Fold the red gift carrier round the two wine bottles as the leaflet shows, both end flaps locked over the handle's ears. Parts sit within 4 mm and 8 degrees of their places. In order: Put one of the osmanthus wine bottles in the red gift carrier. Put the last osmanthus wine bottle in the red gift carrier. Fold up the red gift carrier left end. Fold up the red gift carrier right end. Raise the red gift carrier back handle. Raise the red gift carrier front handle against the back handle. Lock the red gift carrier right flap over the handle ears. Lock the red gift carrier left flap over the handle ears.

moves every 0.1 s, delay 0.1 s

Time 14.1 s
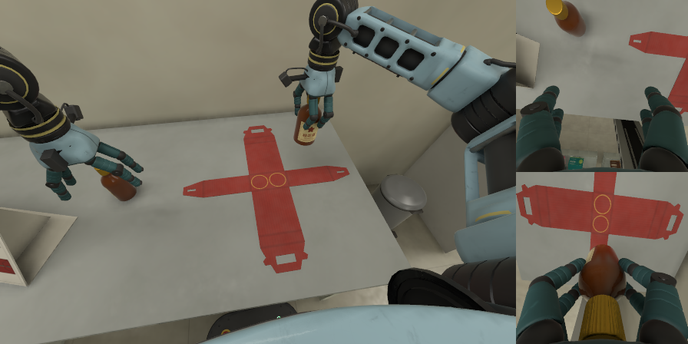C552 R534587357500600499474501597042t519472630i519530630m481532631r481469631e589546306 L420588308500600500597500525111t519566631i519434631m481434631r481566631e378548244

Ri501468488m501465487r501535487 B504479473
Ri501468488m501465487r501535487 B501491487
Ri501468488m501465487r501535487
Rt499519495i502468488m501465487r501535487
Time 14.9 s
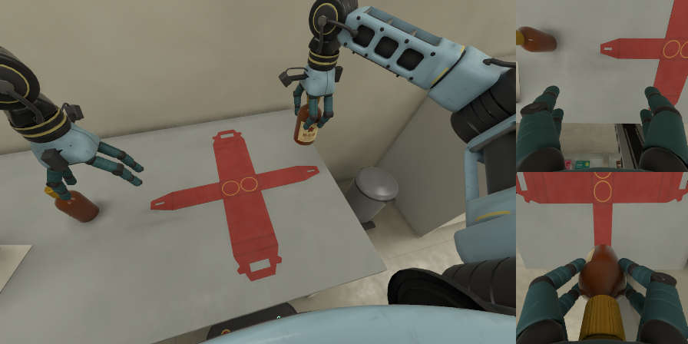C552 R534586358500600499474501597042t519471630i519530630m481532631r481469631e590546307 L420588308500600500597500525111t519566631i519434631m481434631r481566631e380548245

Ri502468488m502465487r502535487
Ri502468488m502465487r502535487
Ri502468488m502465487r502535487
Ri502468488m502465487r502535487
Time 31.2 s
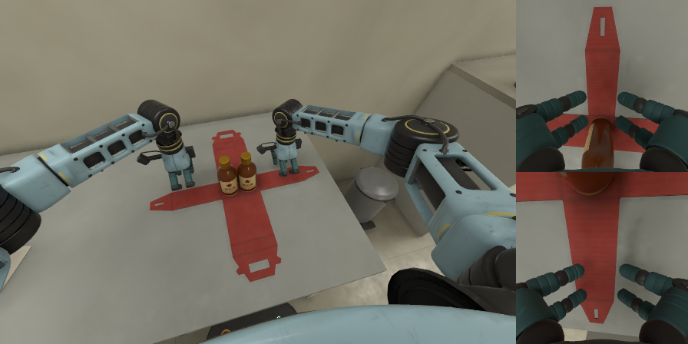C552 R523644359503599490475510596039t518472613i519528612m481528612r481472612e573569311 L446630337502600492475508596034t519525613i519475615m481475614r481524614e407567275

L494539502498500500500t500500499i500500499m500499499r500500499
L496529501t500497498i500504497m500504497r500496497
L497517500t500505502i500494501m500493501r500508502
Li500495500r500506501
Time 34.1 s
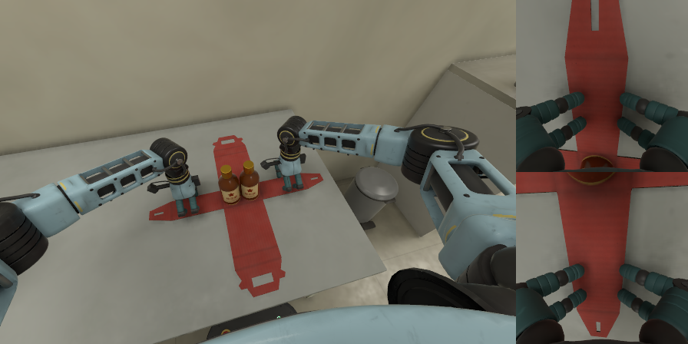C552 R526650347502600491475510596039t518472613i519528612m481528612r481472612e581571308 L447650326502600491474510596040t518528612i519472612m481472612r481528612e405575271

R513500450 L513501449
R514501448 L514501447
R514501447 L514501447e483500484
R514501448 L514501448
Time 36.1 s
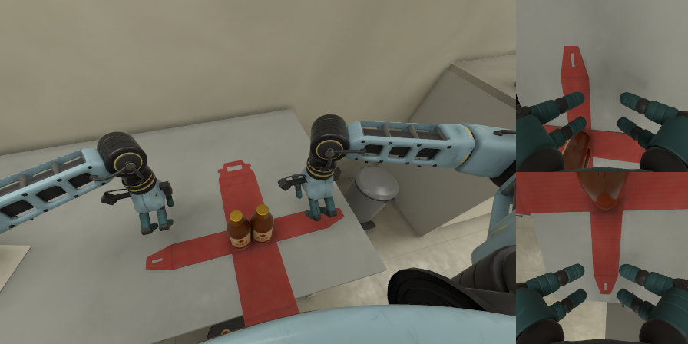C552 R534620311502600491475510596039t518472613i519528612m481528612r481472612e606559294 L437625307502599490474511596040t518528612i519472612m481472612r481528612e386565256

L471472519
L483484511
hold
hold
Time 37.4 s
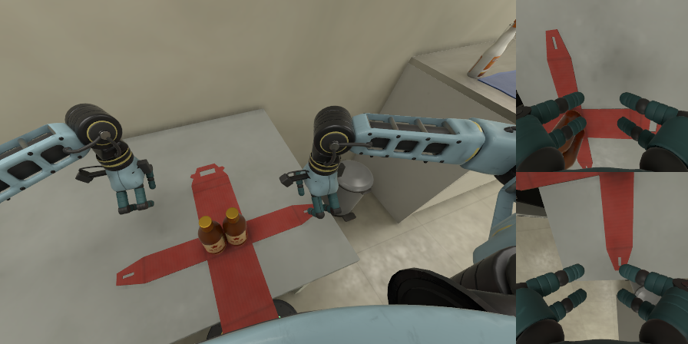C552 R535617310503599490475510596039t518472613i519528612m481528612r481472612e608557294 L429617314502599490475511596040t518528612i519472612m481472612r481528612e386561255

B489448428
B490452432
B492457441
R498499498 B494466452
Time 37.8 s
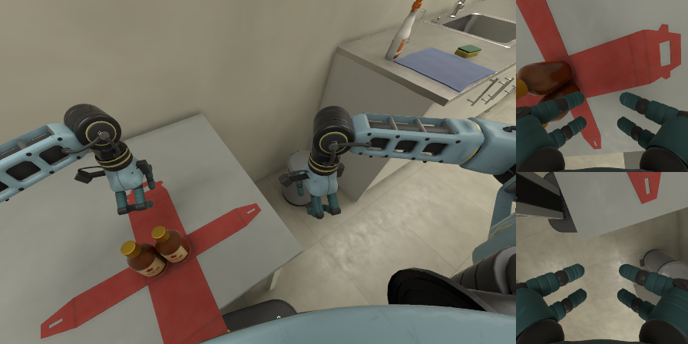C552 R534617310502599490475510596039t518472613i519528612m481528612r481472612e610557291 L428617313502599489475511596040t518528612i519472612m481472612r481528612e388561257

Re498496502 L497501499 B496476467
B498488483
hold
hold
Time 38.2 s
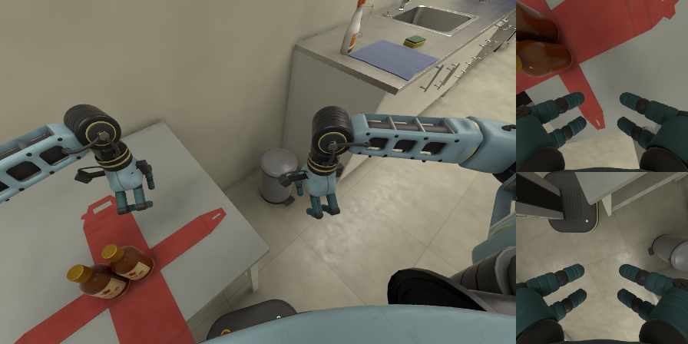C552 R533617310502599490475510596039t518472613i519528612m481528612r481472612e604557294 L427617313502599489474511596040t518528612i519472612m481472612r481528612e383561255

hold
hold
hold
hold
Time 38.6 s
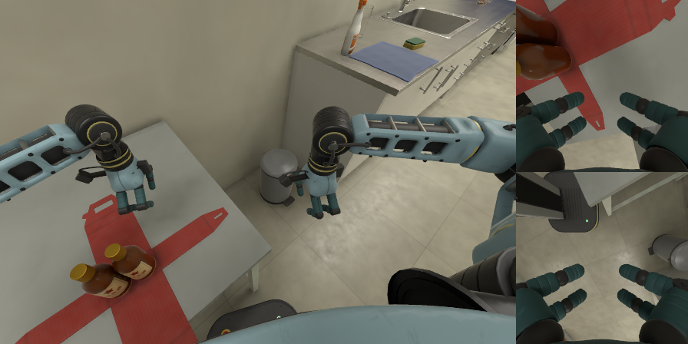C552 R535617310503599490475511596039t518472613i519528612m481528612r481472612e607557294 L428617314502599490474511596040t518528612i519472612m481472612r481528612e385561255

hold
hold
R500517483500501501500t501491507i500512510m500511510r500489510 L476502505501496501500t500497497i500503497m500503497r500498497
R501535467498504502500t501483517i500517519m500517519r500484518 L453504510502492501500
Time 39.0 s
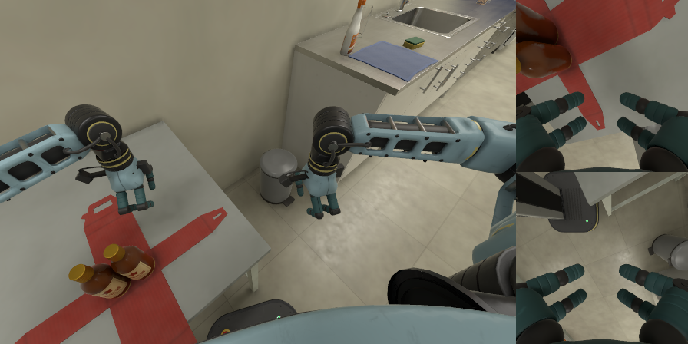C552 R534617310503599490475510596039t518472613i519528612m481528612r481472612e606557294 L428617314502599490474511596040t518528612i519472612m481472612r481528612e385561255

R501547454494513507500t501483517i500515517m500515517 L434506515503488502500t500499500i500501500m500501500r500499500
R498548451490523511500t499489511 L426506516503487502500t500497499i500505498m500505498r500495498
R494545450485531514500t499495504i500507504m500507504r500493504 L424506517504486502500t500500499i500500499m500500499r500499500
R489542450482534515500 L423507517504486502500t500500499r500500499
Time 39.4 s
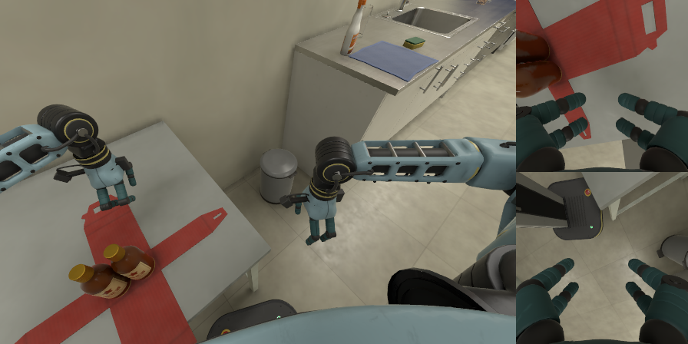C552 R534628301498599487482513597071t520455629i519543628m481543628r481457628e609561290 L414619317502600491466509594035t518526610i519474611m481474611r481526610e382561251

R484539449479535515500 L424510517504487502500i500499500
R479536449478534514500 L426515517504487502500
R475533449475534513500 L434528517504486502500
R472531449474533512500 L446542516504486502500
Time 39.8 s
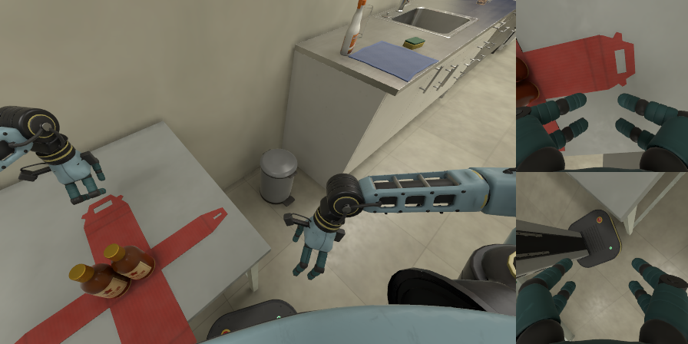C552 R529643283473592471517534592080t519452631i519548631m481548631r481452631e614564283 L387622324502600495451505587034t518525610i519475610m481475609r481525610e382561250

R471531448471531511500 L463554514503487503500
R470530448470530510500 L478560511503489503500
R468528449468528509500e485532505 L490557506
R465525450467527508500e481537505 L496548503
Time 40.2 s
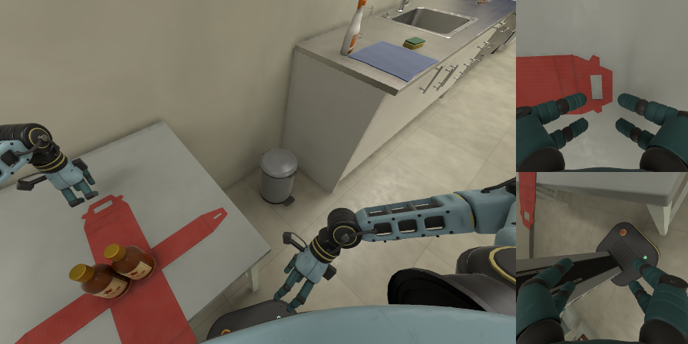C552 R519652267450576459540562567080t519452631i519549631m481548631r481452631e612571282 L373637329501600498439502579034t518525610i519475610m481475609r481525610e386567256

R459518453465525507500 L499532500
R453511457464523506500
R448507463463520505500
R444508468464518505500
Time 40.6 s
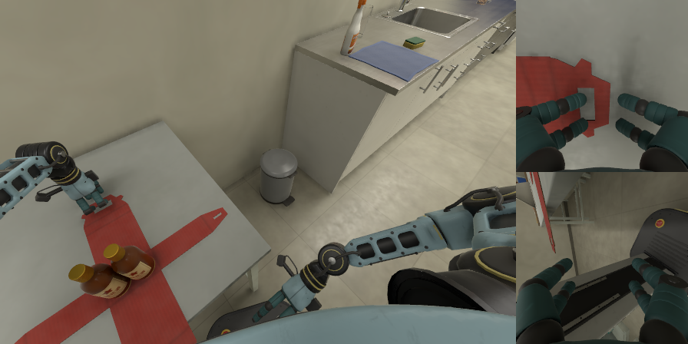C552 R506658251432554450547584527080t519452631i519549631m481548631r481452631e606584283 L372649330500600500437500577034t518525610i519475610m481475609r481525610e390572259

R443520472472513504500
R446530475482509503500
R461527482491505502500
hold
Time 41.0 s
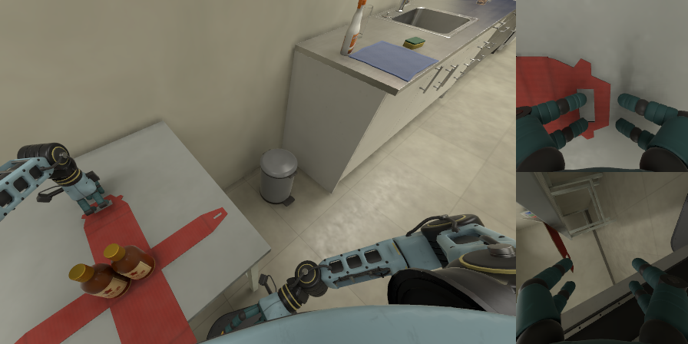C552 R489663242422533447545589490080t519452631i519549631m481548631r481452631e594601278 L372649330500600500437500577034t518525610i519475610m481475609r481525610e390572259

hold
R498502499
hold
hold
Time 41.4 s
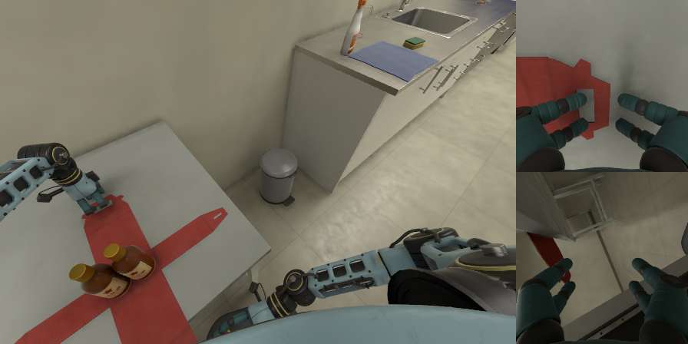C552 R483667239421531448544589486080t519452631i519549631m481548631r481452631e590606275 L372650330500600500437500577034t518525610i519475610m481475609r481525610e390572259

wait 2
R501500500 L502499500
R501501501
hold
R501500500
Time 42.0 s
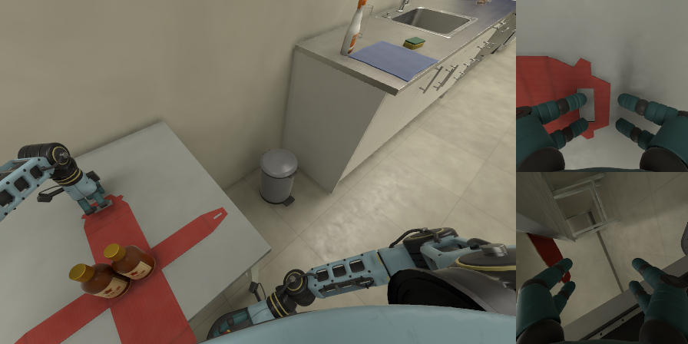C552 R483667239421531448544589486080t519452631i519549631m481548631r481452631e589606275 L372650330500600500437500577034t518525610i519475610m481475609r481525610e390572259

hold
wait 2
L501503499t500496499i500504499m500505499r500495499
L501507499500499499500
L502508499t500495500m500505500r500495500
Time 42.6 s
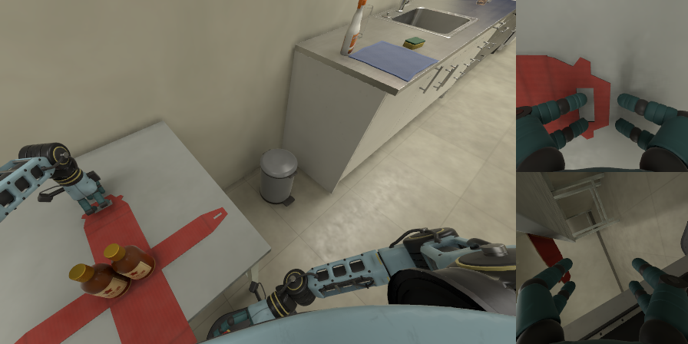C552 R483667239421531448544589486080t519452631i519549631m481548631r481452631e589606275 L372650330500600500437500577031t518524609i519476610m481476609r481524609e391572259

L501506499t500495500i500505500m500505500r500495500
L501503499t500495500i500505500m500505500r500495500
Lt500495500i500505500m500505500r500495500
Lt500495500i500505500m500505500r500495500
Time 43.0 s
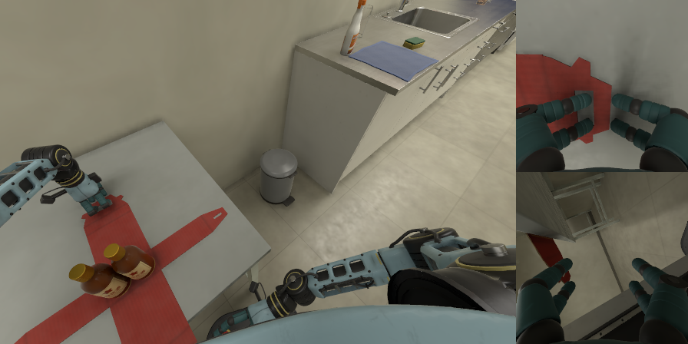C552 R483667239421531448544589487080t519452631i519549631m481548631r481452631e589606275 L372652330501600500436500577020t518518609i519481609m481482609r481518609e391573260

Lt500496500i500505500m500505500r500495500
Lt500496501m500505501r500496501
Lt500496501i500504501m500504501r500496501
L501498499501500501500t500496500i500504500m500505500r500495500
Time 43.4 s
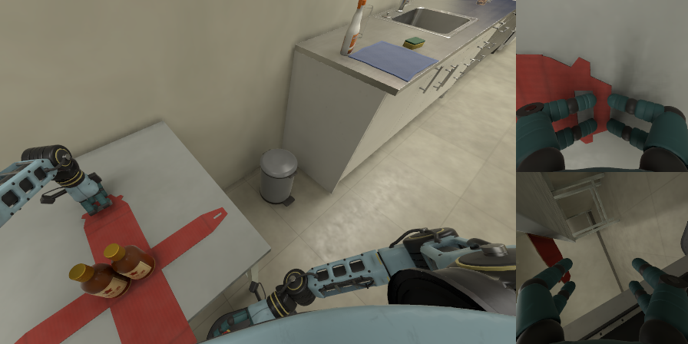C552 R483667240421531448544589486080t519452631i519549631m481548631r481452631e589606275 L372652331501600500436500577011t518513609i519486609m481487609r481513609e392573260

L501494499503500502500t500500499i500500501m500501499r500500499
L502485498505500505500t500498498i500503498m500503497r500497497
L502472497509500507500t500496496i500505495m500506495r500494495
L504457495513500511500i500506495
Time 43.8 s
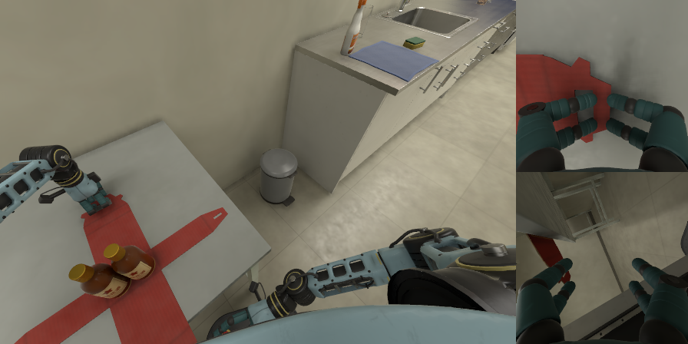C552 R483667239421531448544589486080t519452631i519549631m481548631r481452631e590606275 L372649330498600503436496577010t518513609i519487610m481487610r481513609e390572257

R501500499 L508445491517500513500
L512436486519500516500
L517432480521500517500t500496498e475471445
L522432475522500518500
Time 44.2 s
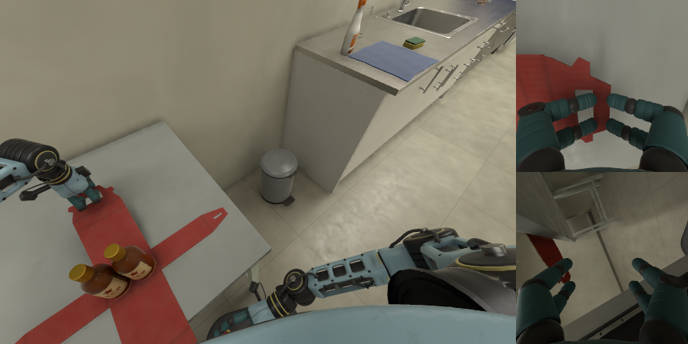C552 R484667239421531448544589486080t519452631i519549631m481548631r481452631e590606275 L374632328482596521439472574010t518513609i519486610m481487610r481513609e380565244

L526434470522500518500
L530438466522500518500
L532443463522500518500
L530454466519500515500
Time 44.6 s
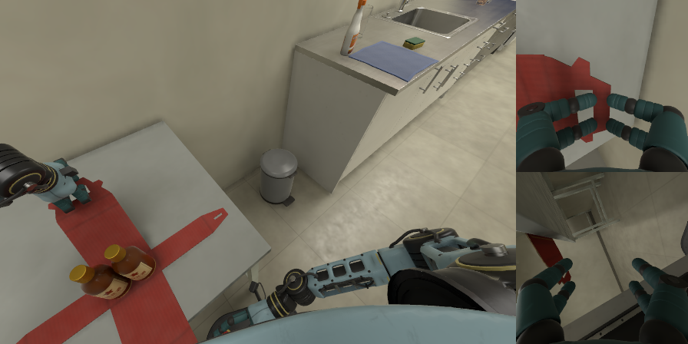C552 R483667240421531448544589486080t519452631i519549631m481548631r481452631e589607275 L381611320464582544447443563010t519513609i519486610m481486610r481513609e374558227

L523468474513500510500
L508490491504500503500
L490515512493500494500
L477537529484500487500
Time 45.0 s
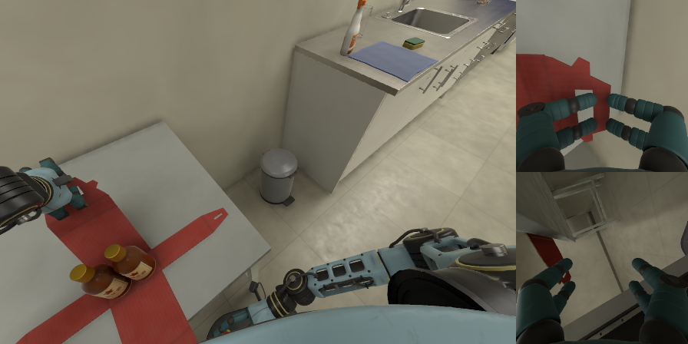C552 R483667240421531448544589487080t519452631i519549631m481548631r481452631e589607276 L386602314456571554454430555010t519513609i519486610m481486610r481513609e373556217

L470552536478500482500
L475549531480500483500
L485533519
Lt500497498i500507494m500507495r500495497
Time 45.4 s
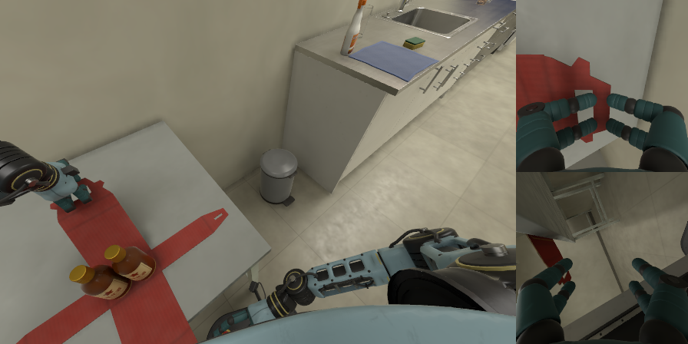C552 R483667240421531448544589486080t519452631i519549631m481548631r481452631e590606275 L379616322468586539445450567010t519513609i519486610m481486610r481513609e374559228

hold
L500500500
hold
Lt500498499i500506496m500506496r500496498
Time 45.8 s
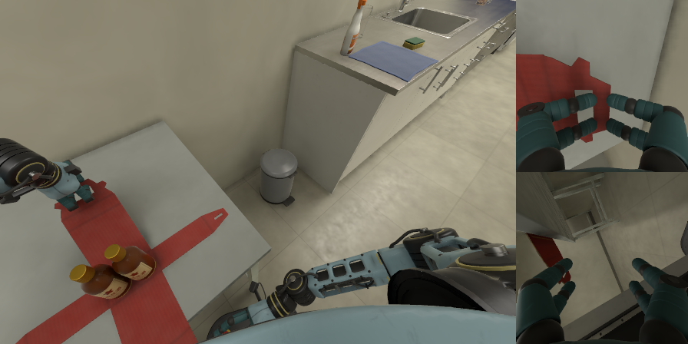C552 R483667240421531448544589487080t519452631i519549631m481548631r481452631e589607275 L377620324472589535443455569010t519513609i519486609m481486610r481513609e375560232

Lt500499500i500502499m500502499r500499500
Lt500501500i500499500m500499500r500501500
Lt500504500i500496500m500496500r500504500
Lt500506500i500494500m500494500r500506500
Lt500514503i500486503m500486502r500514503
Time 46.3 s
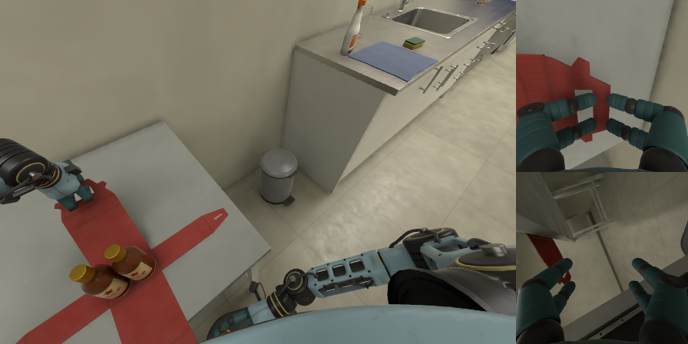C552 R483667240421531448544589486080t519452631i519549631m481548631r481452631e589606275 L377620324472589535443455569012t519514609i519485610m481485610r481513609e375560232

Lt500518508i500481508m500481508r500520509
hold
Lt500510506
hold
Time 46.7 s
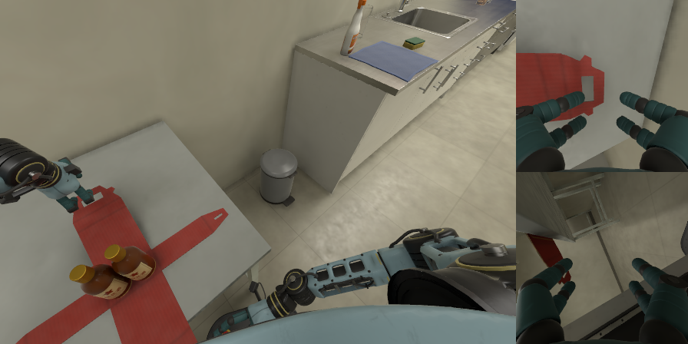C552 R483667240421531448544589486080t519452631i519549631m481548631r481452631e589607275 L377620324472589535443455569045t519531615i519469616m481469616r481530616e375560232

hold
Lr500501500
L500500499499500499500
L498505499493500495500
L495510500487500489500
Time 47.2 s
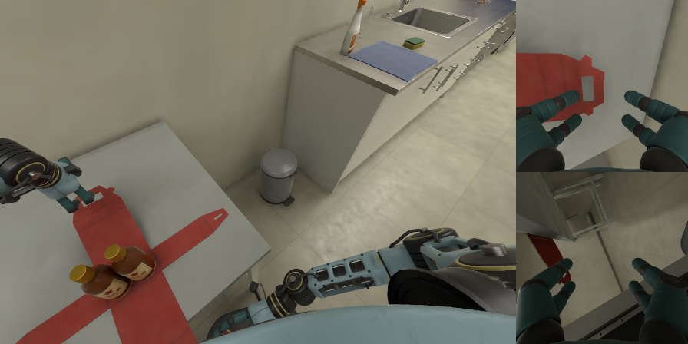C552 R483667240421531448544589486080t519452631i519549631m481548631r481452631e589607275 L377620324472590535443456569053t519535618i519465618m481465618r481535618e375560232

L493514500482500485500
L493515500480500483500e509501530
L493516500480500483500
L493515500480500483500
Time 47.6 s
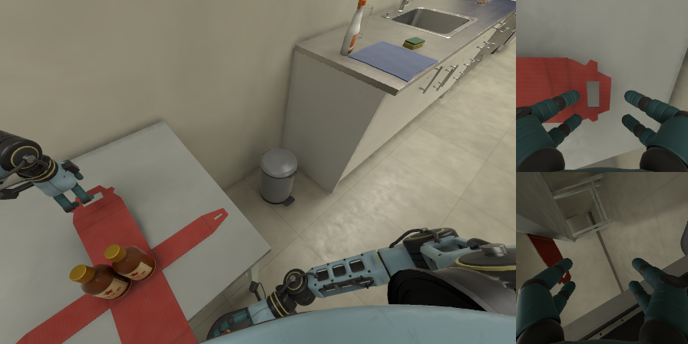C552 R483667240421531448544589486080t519452631i519549631m481548631r481452631e589606275 L375624324485597519438476575054t519535618i519465618m481465618r481535618e377561238

L493516500480500483500
L494515500481500484500
L496511499486500488500
hold
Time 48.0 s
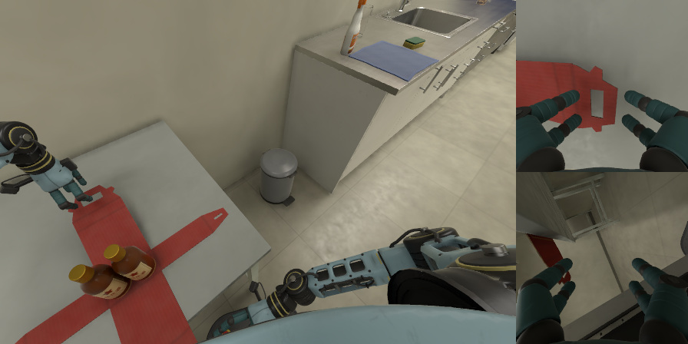C552 R483667240421531448544589487080t519452631i519549631m481548631r481452631e590606275 L373629324504600496436505577054t519535618i519465618m481465618r481535618e382562251

hold
hold
hold
hold
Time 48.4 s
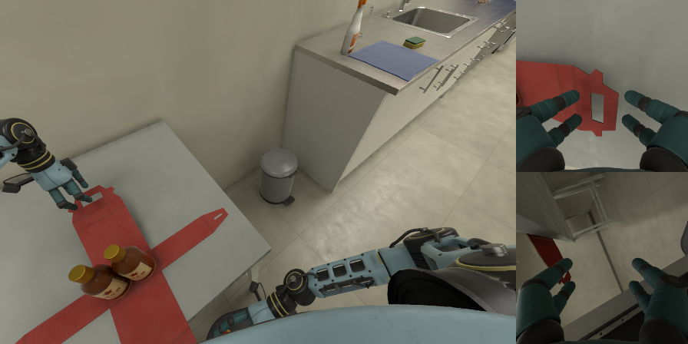C552 R483667239421531448544589487080t519452631i519549631m481548631r481452631e590606275 L373631323510599490437514576054t519535618i519465618m481465618r481535618e386563256

R490499490 L500506501498500498500
R480498481 L500512501495500497500
R474496475 L504514497495500496500
R475493476 L508512491
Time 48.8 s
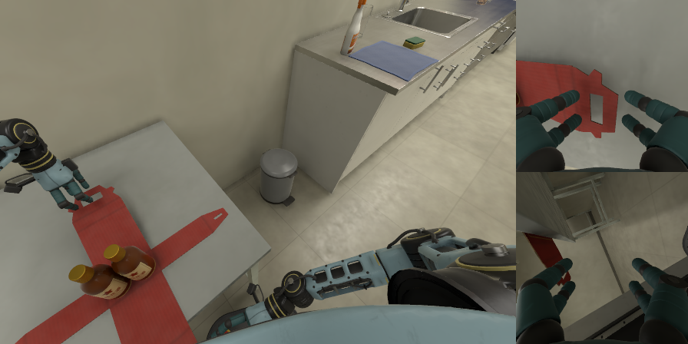C552 R481667237421531448544589486080t519452631i519549631m481548631r481452631e588607275 L372632324511599488437517576054t519535618i519465618m481465618r481535618e387564258

R483488482 L512507486498500498500
R490481489 L514502483
R495469496 L514491482498500499500
R496458501 L514478483497500498500
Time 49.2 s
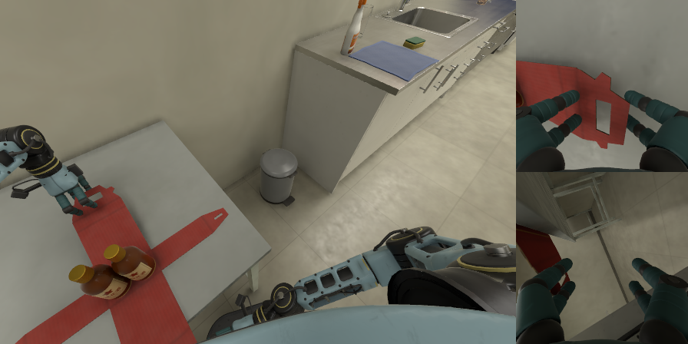C552 R474664231421531448544589487080t519452631i519549631m481548631r481452631e583609277 L375636320514598484438521575054t519535618i519465618m481465618r481535618e387566256

R494448506 L515462483495500496500
R492442510 L517449481493500494500
R488439515 L519441478492500493500
R484439519 L521439474491500492500
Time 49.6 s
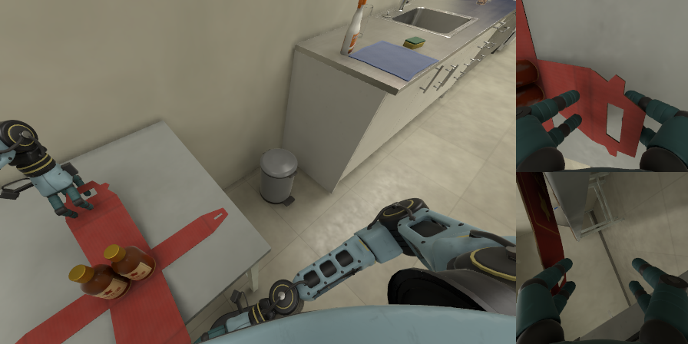C552 R472649233420531448544589487080t519452631i519549631m481548631r481452631e579601291 L380626315517597480438526574054t519535618i519465618m481465618r481535618e382562251

R481441524499499499500 L524441470491500492500
R477443528498499498500t500499500 L527443467491500492500
R474446531495499496500 L531447463490500492500
R471448534491499493500 L534451460490500492500
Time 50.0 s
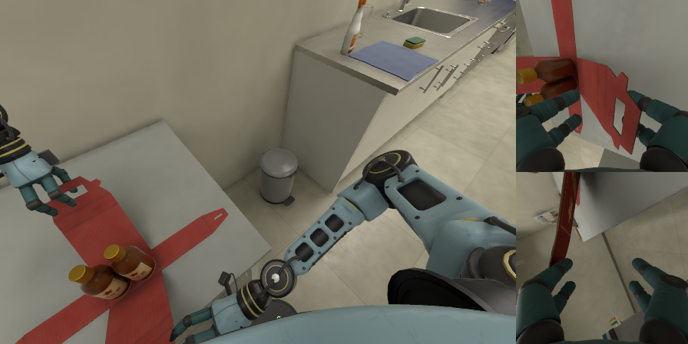C552 R466630240421532448545588486080t519453631i519549631m481548631r481452631e569583308 L387608306524593472440537571054t519535618i519465618m481465618r481535618e379557245

R468453537488500490500 L536456457490500492500e491488477
R466457541486500489500t499499500 L538461454491501493500e491488474
R464464543485500488500e480473507 L540468452e492488470
R463471545485500488500 L542475451
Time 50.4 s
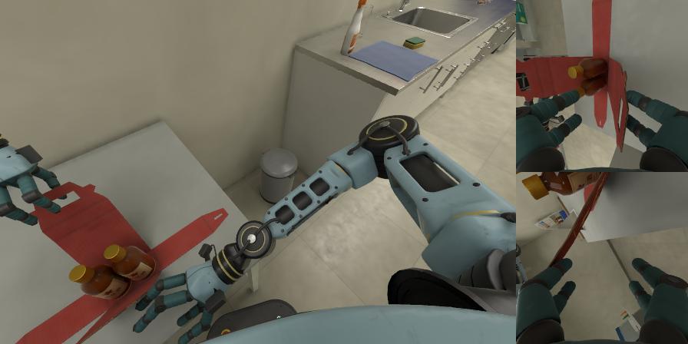C552 R457615251425533443553581477080t519452631i519549631m481548631r481452631e562569314 L398594293531588464444548568054t519535618i519465618m481465618r481535618e376554237

R466479541486501490500 L540481452498500498500
R471485535489501492500 L537488456500500499500
R481491523493501495500 L530496463506499502500
R491496513t501500500 L524504471514499505500
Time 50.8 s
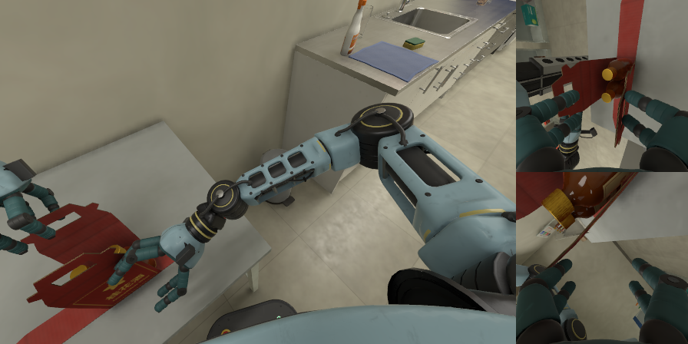C552 R447609264428533439562571466080t518452631i519549631m481548631r481452631e555565315 L409588280532587462445550567054t519535618i519465618m481465618r481535618e374552226

L514512479524498504500
L506517485532497500500
L499518489535496493500
L495516491536495487500e525502411
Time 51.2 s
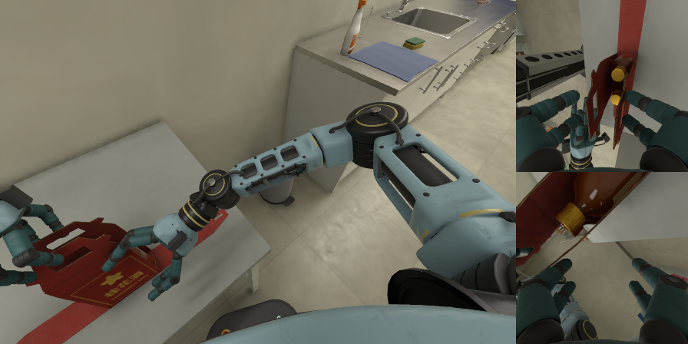C552 R443607268429533437564567463080t519452631i519549631m481548631r481452631e553564315 L415591271529594482442532575054t519535618i519465618m481465618r481535618e374552210

L494513492535494483500e534505414
L493511494535494480500e540508422
Re501501500 L493510494533494478500e543512434
L492508495532493475500e541515448
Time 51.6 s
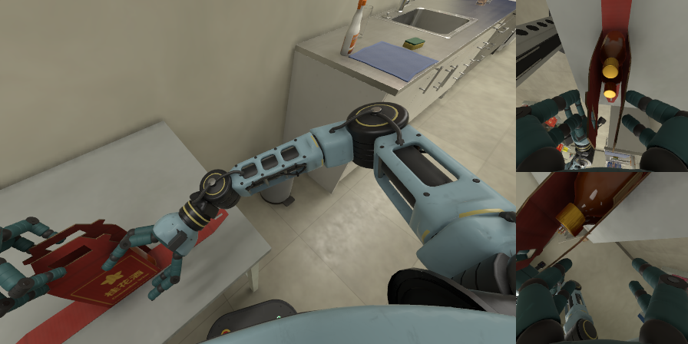C552 R443607269429533438564567463080t519452631i519549631m481548631r481452631e553564315 L414595270542590514441514580054t519535618i519465618m481465618r481535618e383552183

L492507495531493474500t500500499e538522459
L493506496529494474500
L495504497521495482500
L497502498512497490500
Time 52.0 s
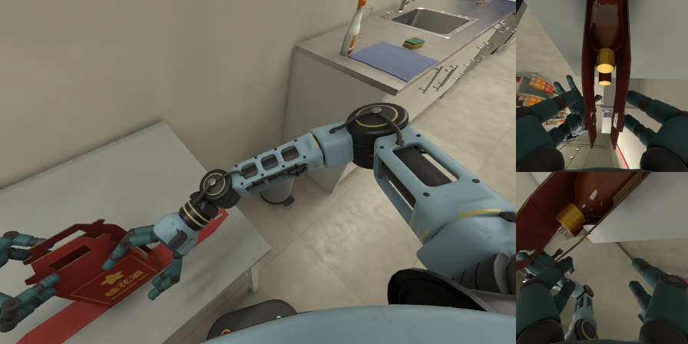C552 R443607269429533438564567463080t519452631i519549631m481548631r481452631e553565315 L412597269563561548438502578053t519535618i519465618m481465618r481535618e395558168

hold
R501499499
Lt500501500
hold
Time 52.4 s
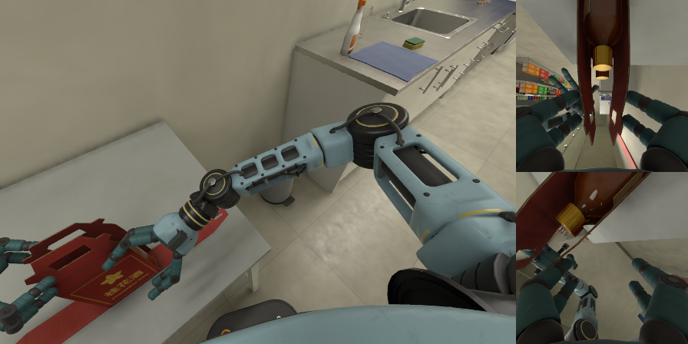C552 R443607269429533438564567463080t519452631i519549631m481548631r481452631e553565315 L411598269567549556436500577053t519535617i519465618m481465618r481535618e398561166

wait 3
Lt500501500
hold
Rt499500499
hold
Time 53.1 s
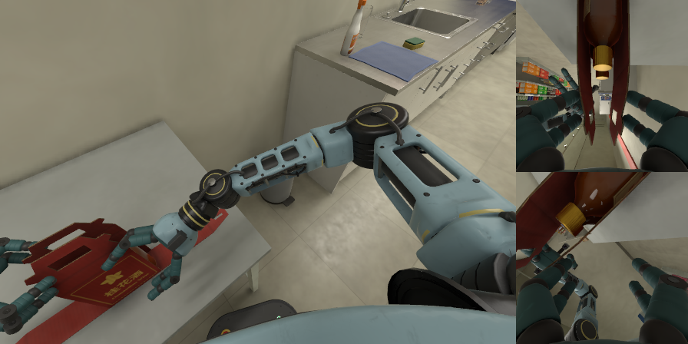C552 R443607269429533438564567462080t518452631i519549631m481548631r481452631e553564315 L411598269567550556436500577054t519535618i519465618m481465618r481535618e398561166

hold
Rt500499500
Lt500501501
R512499506t501509493i500489491m500489490r500512489 L503500500t500501500i500507495m500507495r500493495
R532498518501500499500t501516485i500486486m500486486r500515485 L505502502t500499500
R546500533508498497500t500518483i500482483m500482483r500518483e540479501 L507504503t500499500i500506495m500507495r500493495
R549505545519495494500t500507496i500495499m500495499r500503500e533459502 L507505503i500498502m500504496r500496496
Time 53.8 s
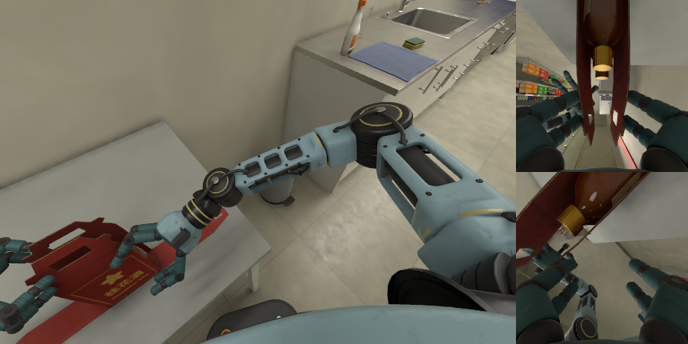C552 R446607270429533438564567463064t519461625i519541626m481540625r481461625e557564316 L411598269567550556436500577050t519536618i519469615m481469615r481531615e398561166

R541512553529491491500t499505499i500488496m500488496r500511497 L505505502i500496503m500503497r500501501
R530518559535488488500t499500499i500499499m500499499r500501499 L503506502m500503497
R521522562537486486500t499508494i500488493m500488493r500512492 L502505501m500503498
R517524563538484485500t500512492i500483490m500483490r500517489 L502505500t500497499i500505498m500504499r500495498
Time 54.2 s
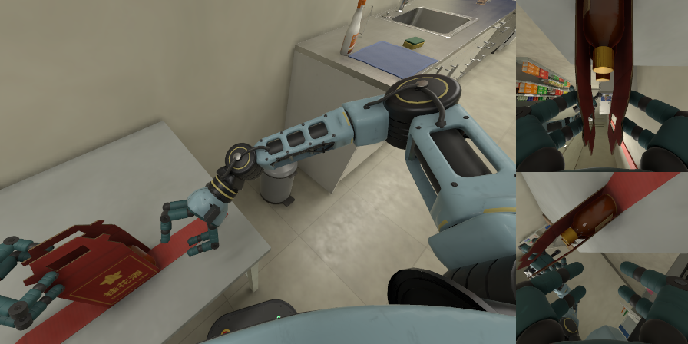C552 R459610286436553444571569484042t518470618i519529619m481528618r481471618e564551316 L412599270567550556436500577052t519535618i519467616m481473611r481529614e397561167

R515526564537483483500t500500497i500500496m500500496r500500496 L502505500t500490497i500516494m500511496r500485493
R514528564536481482500t500500498i500500498m500500498r500500498 L502505500t500483494i500524489m500517492r500478488
R512533560535480481500t500493501i500510500m500510500r500490501e453478493 L502506500t500483494i500523489m500517490r500480488
R510540554534478480500i500506500m500506500 L502508500t500485492i500520486m500512491r500487490
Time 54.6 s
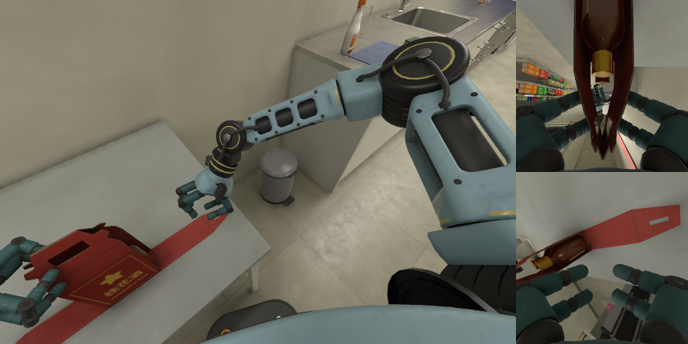C552 R465619306457581461581554523031t518475612i519522612m481522612r481478612e556540315 L413601271567550556436500577039t519529616i519474614m481482608r481520610e396561167

R508549542531479479500e446503492 L501509499t500487489m500508493r500492493
R505560527527480480500e450522493 L501511499i500513490m500506496r500495496
R502556513521485484500e461528494 L501512499t500491493i500511492m500503498r500498498
R499538505513490490500e476524496 L501512500t500493495i500509494r500499500
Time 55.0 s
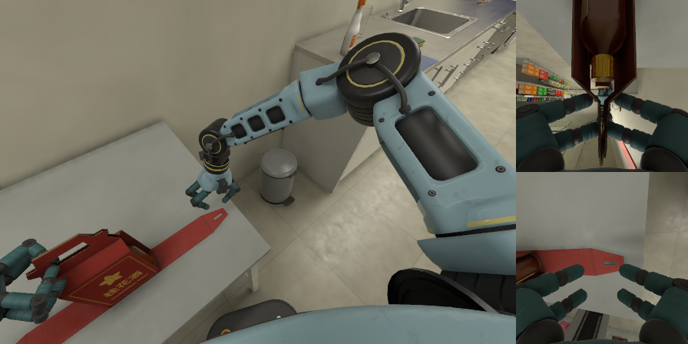C552 R468635321483597483580524555040t518472612i519528612m481528612r481472612e540540313 L413604271567550556436500577021t519521610i519483608m481491602r481511603e395561168

Re488511497 L500512499t500488492i500515490m500510498r500490496
L499513499
L498514498
R498501500501500500500
